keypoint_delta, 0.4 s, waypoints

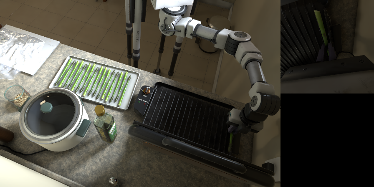R 407 743 251, -1 100 -6, 94 -1 -34, 9. Base. Camera 1756, 3 87 49, 100 -3 0

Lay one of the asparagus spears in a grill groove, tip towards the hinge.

R497511500506500499497500503 B499500500
